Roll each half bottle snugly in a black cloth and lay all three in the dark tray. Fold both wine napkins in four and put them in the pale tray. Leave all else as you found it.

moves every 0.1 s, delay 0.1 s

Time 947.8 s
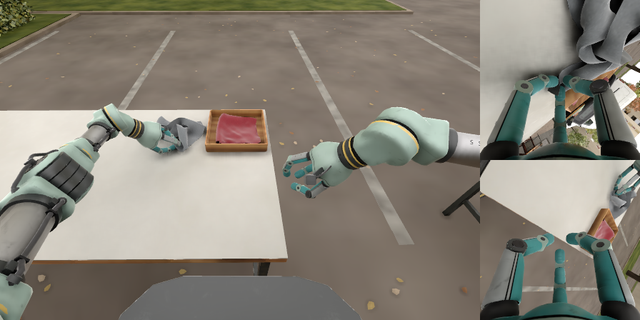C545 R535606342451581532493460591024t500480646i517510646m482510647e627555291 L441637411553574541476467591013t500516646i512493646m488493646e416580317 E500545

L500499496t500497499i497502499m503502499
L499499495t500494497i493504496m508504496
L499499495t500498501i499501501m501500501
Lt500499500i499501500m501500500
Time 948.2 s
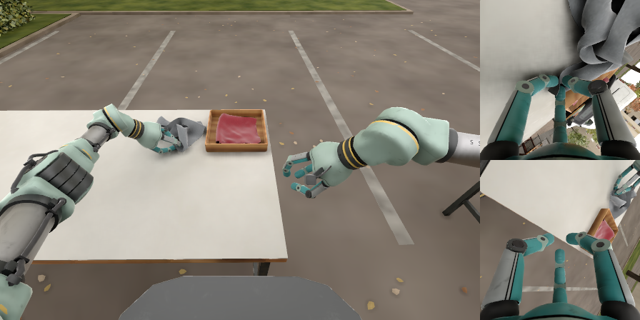C545 R535606342451581532493460591024t500480646i517510646m482510647e627555291 L441638411553574541476467591003t500510645i508496644m492496644e416580317 E500545

L500499496t500496498i495503497m505503497
L499499496t500490495i488507493m512507493
L499499495
hold
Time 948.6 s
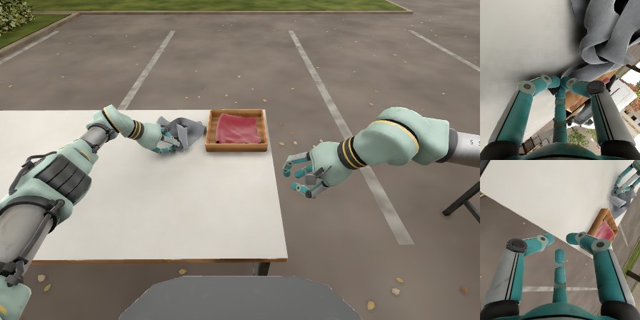C545 R535606342451581532493460591024t500480646i517510646m482510647e627555291 L440638410553574541476467591001t500508645i508497644m492497644e415581316 E500545

hold
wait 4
L500498497
hold
hold
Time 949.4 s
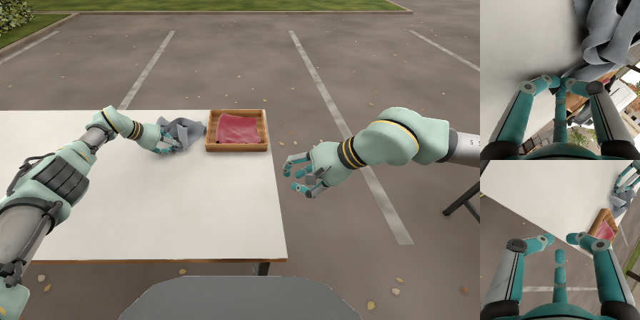C545 R535606342451581532493460591024t500480646i517510646m482510647e627555292 L440638410553574541476467591000t500508645i508497645m492497645e414581316 E500545

hold
L500495496
L500492496500500501500
L499489496
L499485496499499502500
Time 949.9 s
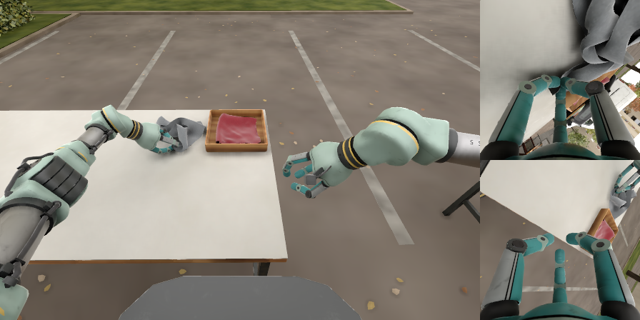C545 R535606342451581532493460591024t500480646i517510646m482510647e627555291 L440637410553574541476467591000t500508645i508497645m492497645e413580315 E500545

L499481495498499502500
L499478494498499502500
L499477494498499502500
L499477494498499502500
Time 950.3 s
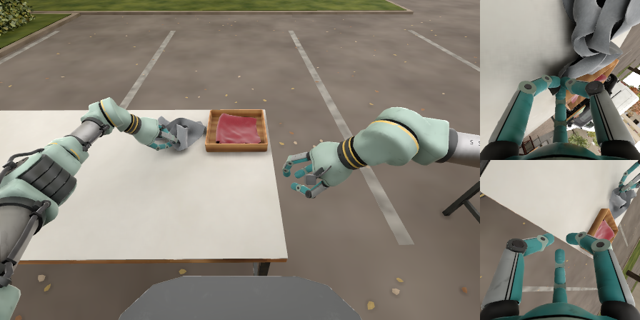C545 R535606342451581532493460591024t500480646i517510646m482510647e627555291 L439631409550576540475468591000t500508645i508497645m492497645e408577314 E500545

L500477495498499502500
L500477494499499502500
L501477494498498502500
L501477494498498502500
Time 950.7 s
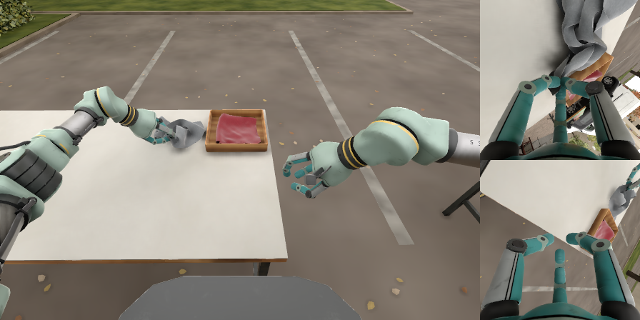C545 R535606342451581532493460591024t500480646i517510646m482510647e627555291 L439623408548578540475469592000t500508645i508497645m492497645e404573313 E500545

L502477494498498503500
L502477494498498503500
L503477493498498503500
L504477493498498502500
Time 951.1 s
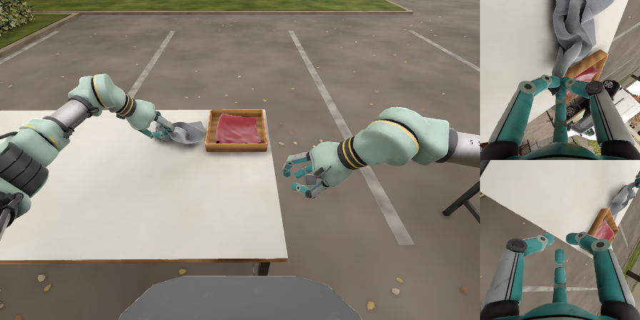C545 R535606342451581532493460591024t500480646i517510646m482510647e627555292 L440616406544581539473471592000t500508645i508497645m492497645e401568313 E500545

L504477493497498502500
L504478493497498502500
L504478493498498502500
L504478493498498502500
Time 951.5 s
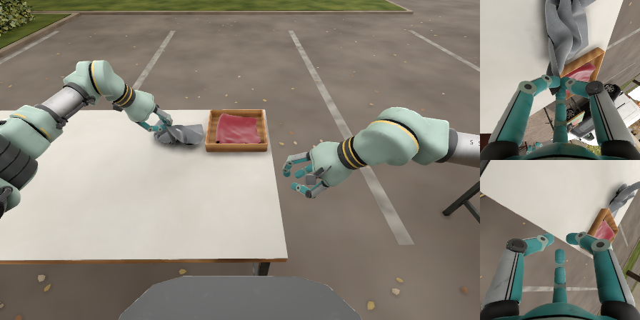C545 R535606342451581532493460591024t500480646i517510646m482510647e627555292 L441608404541583537472473592000t500508645i508497645m492497645e400563313 E500545

L505478492498498503500
L505478492498499503500
L505478492498499503500
L505478492497499502500
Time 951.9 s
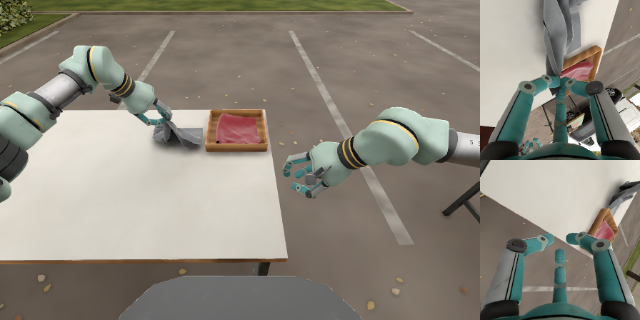C545 R535606342451581532493460591024t500480646i517510646m482510647e627555292 L442600402537586536471474592000t500508645i508497645m492497645e399558313 E500545

L505478492497499502500
L505478492498499502500
L505478492498500502500
L505479492498500502500
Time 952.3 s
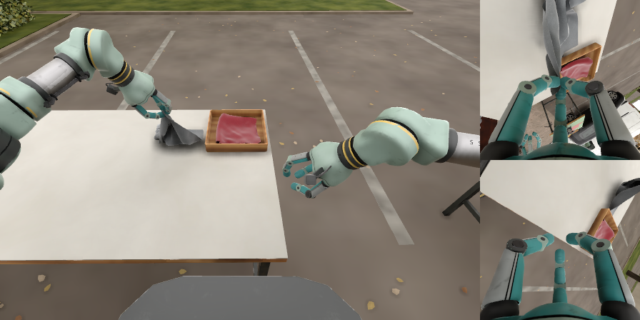C545 R535606342451581532493460591024t500480646i517510646m482510647e627555291 L444593399534588534470476592000t500508645i508497645m492497645e399553314 E500545

L505478492498500502500m511505494
L505479491498500502500
L505479491498500502500
L505479491498500502500
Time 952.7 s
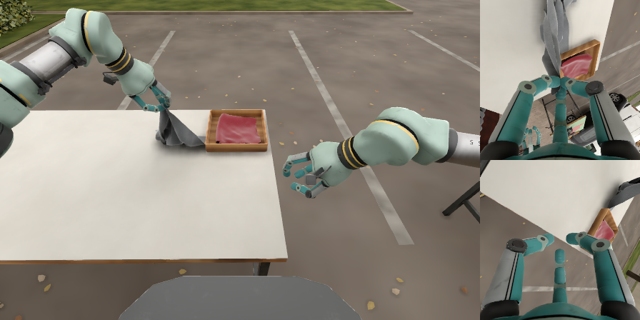C545 R535606342451581532493460591024t500480646i517510646m482510647e627555292 L446586397532589532471477593000t500508645i508497645m492497645e400548314 E500545

L505479491498500502500
L505479491498500502500
L505480490497500502500
L506479490497500502500t500492496
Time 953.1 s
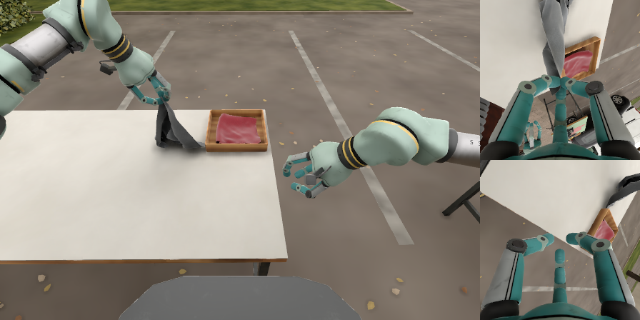C545 R535606342451581532493460591024t500480646i517510646m482510647e627555292 L448579394529591530471479593000t500508645i508497645m493497645e401542314 E500545

L506479490498500502500i488505494
L506479490498500502500
L506480490498500503500
L506480490498500502500i488505493
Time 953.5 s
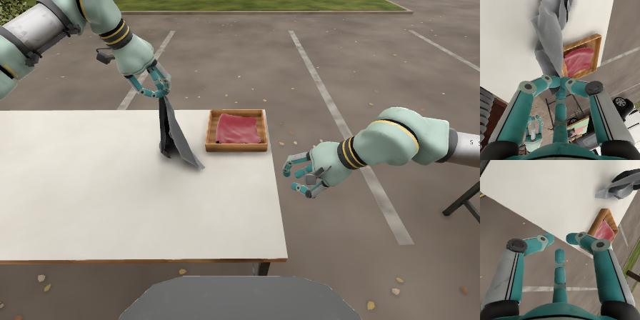C545 R535606342451581532493460591024t500480646i517510646m482510647e627555292 L450571391527592527471481594000t500508645i508497645m492497645e403536314 E500545

L506482491498500502500m512505493
L505485491
L504488493499500501500
L502491495499500501500
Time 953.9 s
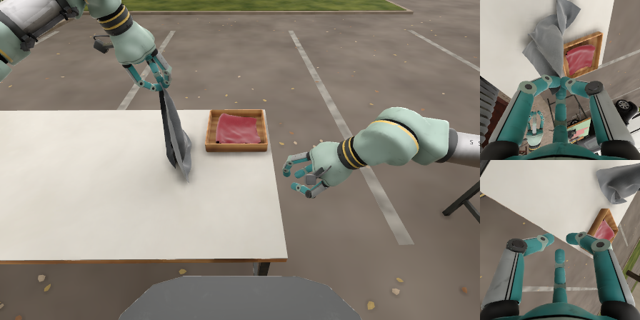C545 R535606343451581532493460591024t500480646i517510646m482510647e627555292 L452566388525594525472482594000t500508645i507497645m492497645e404532314 E500545

L501494497
hold
L500498498
hold
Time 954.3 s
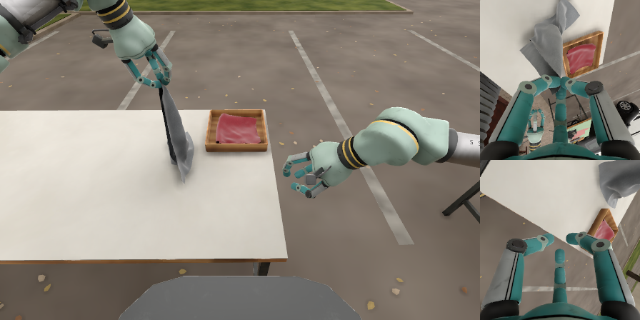C545 R535606343451581532493460591024t500480646i517510646m482510647e627555292 L452564387524594524472483594000t500508645i507497645m492497645e405531314 E500545

hold
hold
hold
L499499500
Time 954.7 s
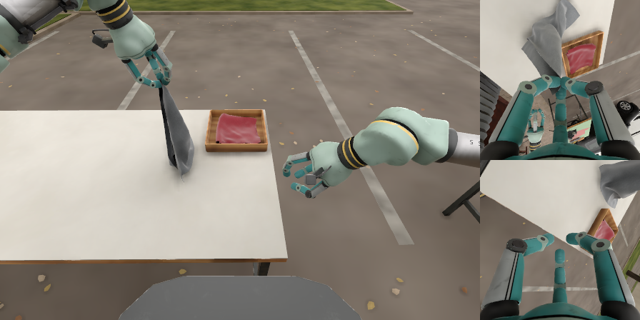C545 R535606343451581532493460591024t500480646i517510646m482510647e627555292 L452564387524594524472483594000t500508645i507497645m492497645e405531314 E500545

hold
hold
hold
hold
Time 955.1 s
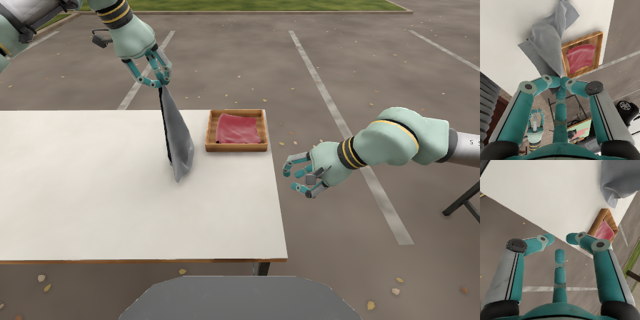C545 R535606343451581532493460591024t500480646i517510646m482510647e627555292 L452564388524594524472483594000t500508645i507497645m492497645e405531314 E500545

hold
hold
hold
hold
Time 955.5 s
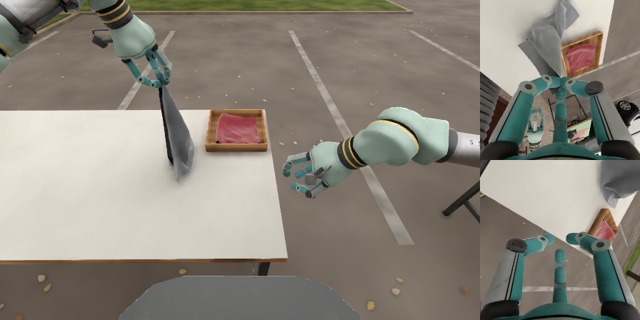C545 R535606343451581532493460591024t500480646i517510646m482510647e627555292 L452564388524594524472483594000t500508645i507497645m492497645e405531314 E500545

hold
hold
hold
R499499499500501501500t500491500i507504500m493504500 L501498497500499500500
R499499499500501503500t500489500i509505500m491505500 L502498496500498500500
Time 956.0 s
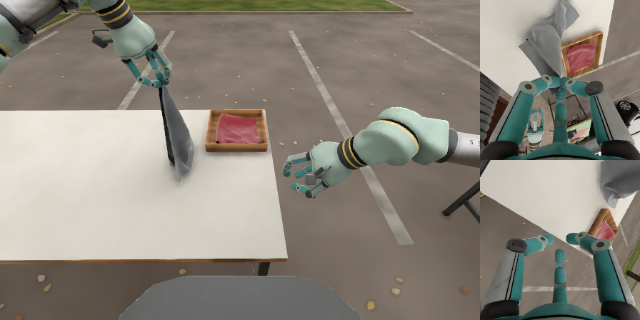C545 R535606343451581532493460591024t500480646i517510646m482510647e627555292 L452564388524594524472483594000t500508645i507497645m492497645e405531314 E500545

R499499499499502505500 L504496494500497500500
R499499499499503507500 L506496493500495500500
R498500500499504509500 L509494492500494500500
R497500500498504511500 L510494491500492500500
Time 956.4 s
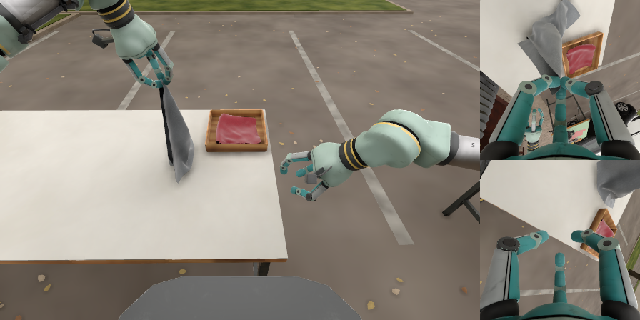C545 R535606343447578533499460592044t500470646i526515646m474515647e628558289 L454563386523594525468483593000t500508645i507497645m492497645e405531314 E500545

R496501499498504512500 L511494490501492500500
R497501499498505512500 L510494490500492500500
R496501499499505512500 L510494490500492500500
R496501499498505512500 L510493490500492500500
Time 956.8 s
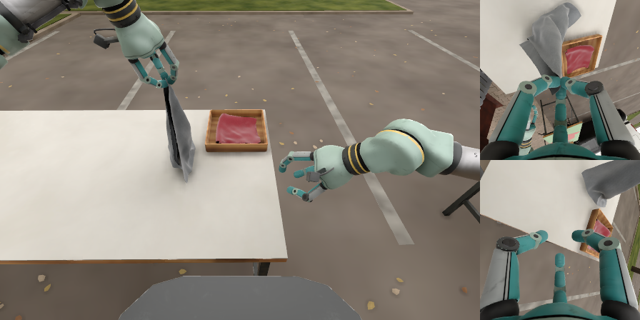C545 R533606343438570534510463593044t500470646i526515647m474515647e630562286 L457562383520594528458483589000t500508645i507497645m492497645e405529314 E500545

R496502499498504512500 L511494490500491500500
R496502499498504511500 L510494490500491500500
R496503499499505511500 L510494490500492500500
R495503498499505512500 L510493490500492500500
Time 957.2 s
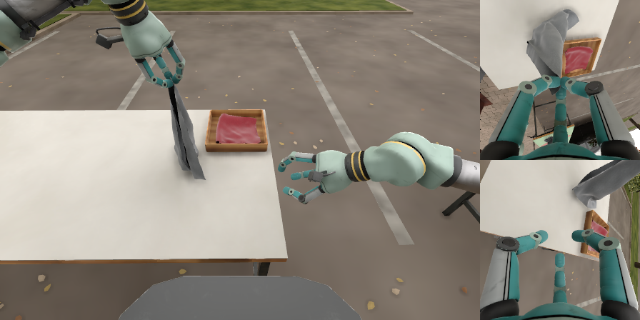C545 R532607343430562536520468593044t500470646i526515647m474515647e632567283 L461560380517594530449483584000t500508645i507497645m492497645e406528314 E500545

R495503498498505512500 L510493490500492500500
R495502498498505512500 L511494490500492500500
R495503498498505512500 L511494490500492500500
R495504498498505512500 L510494490500492500500
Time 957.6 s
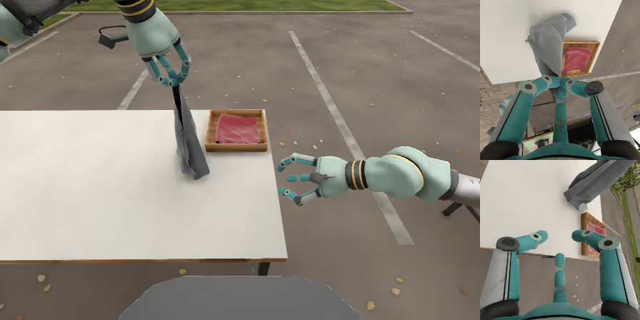C545 R530608343424552540530474592044t500470646i526515647m474515647e633572279 L465558377514594531441483578000t500508645i507497645m492497645e408526314 E500545

R494505498499504512500 L510493490500491500500
R494506497499504512500 L510493490500491500500
R494506496498505512500 L510494490500491500500
R494507496498505511500 L510494490500492500500
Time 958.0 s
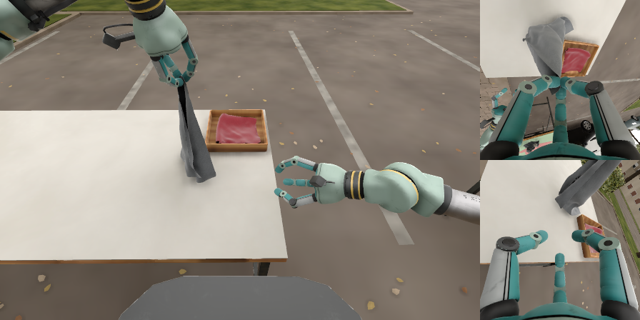C545 R528610343419540543539481590044t500470646i526515647m474515647e633578276 L469556374510594533432482571000t500508645i507497645m492497645e410524315 E500545

R493507496498505511500 L510494490500492500500
R493508496498505512500 L510493490500492499500
R493508495498505512500 L510493490500491499500
R493509495499505512500 L510493490500492500500
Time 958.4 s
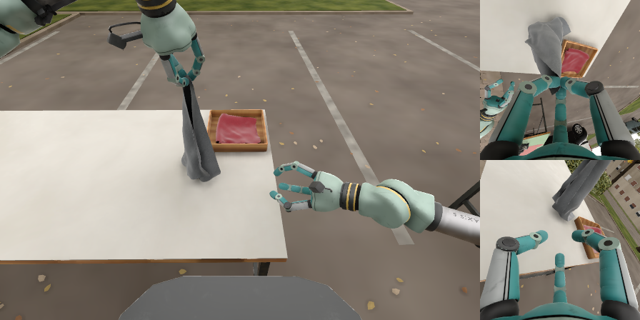C545 R526613342417530547547490588044t500470646i526515647m474515647e631587272 L473554371507594533425483564000t500508645i507497645m492497645e413522315 E500545

R493508496499504510500 L509494491500493500500
R494507496499504509500 L507495492500494500500
R495504497499503507500 L506496494500495500500
R496503497499502505500 L504497495500496500500
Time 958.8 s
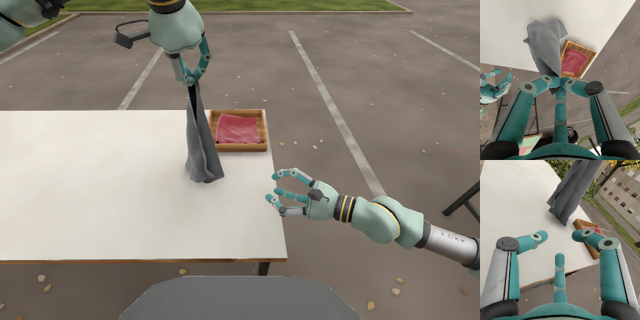C545 R524616341416520551552498585044t500470646i526515647m474515647e628596268 L476552368504594534420483557000t500508645i507497645m492497645e416520316 E500545

hold
hold
hold
hold
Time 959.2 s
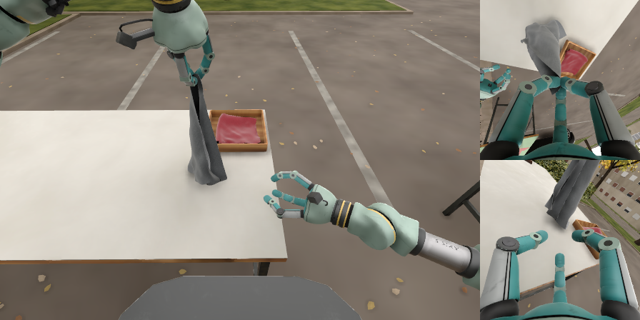C545 R524617341416518552553500585044t500470646i526515647m474515647e628597267 L477552367503594534418483555000t500508645i507497645m492497645e417519316 E500545

hold
hold
hold
hold
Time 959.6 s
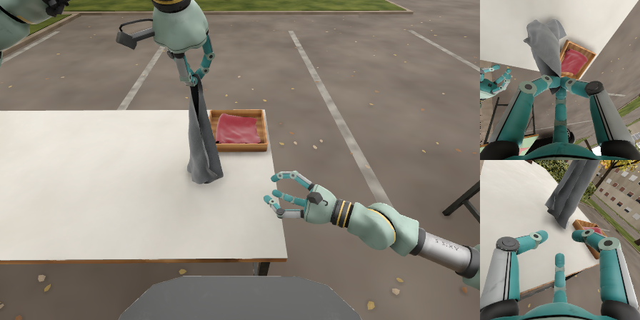C545 R524617341416518552553500585044t500470646i526515647m474515647e628597267 L477552367503594534418483555000t500508645i507497645m492497645e417519316 E500545

hold
hold
hold
R498498498
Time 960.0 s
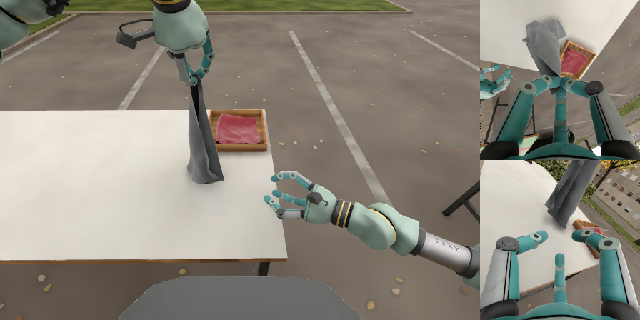C545 R524617341416518552553500585044t500470646i526515647m474515647e628597267 L477552367503594534418483555000t500508645i507497645m492497645e417519316 E500545

hold
hold
R498498499
hold
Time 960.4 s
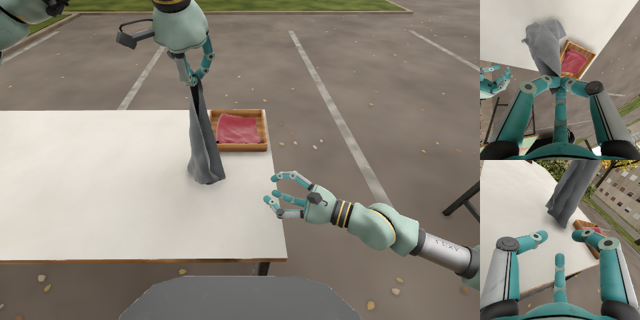C545 R523617341416518552553500585044t500470646i526515647m474515647e628597267 L477552367503594534418483555000t500508645i507497645m492497645e417519316 E500545

hold
hold
hold
hold
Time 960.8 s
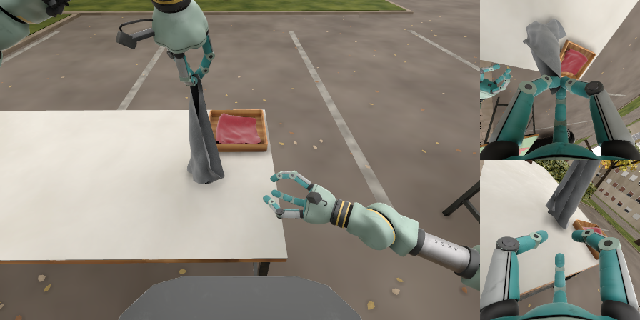C545 R523617341416518552553500585044t500470646i526515647m474515647e628597267 L477552367503594534418483555000t500508645i507497645m492497645e417519316 E500545

hold
hold
hold
hold
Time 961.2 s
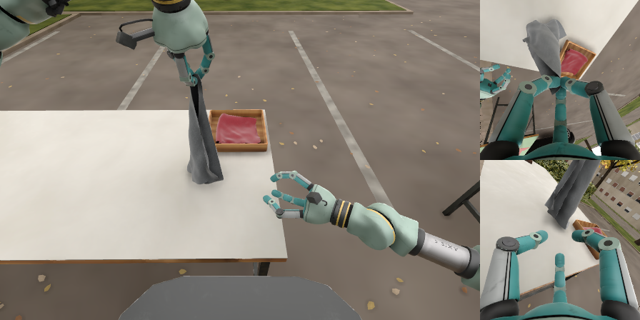C545 R523617341416518552553500585044t500470646i526515647m474515647e628597267 L477552367503594534418483555000t500508645i507497645m492497645e417519316 E500545

hold
R497499500501499500500t500503500i497498500m504498500
R495500502501498501500t500504500i496498500
R492501505501496501500t500502500i499499500m501500500
R491501508500494501500t500503499i495497498m506497498
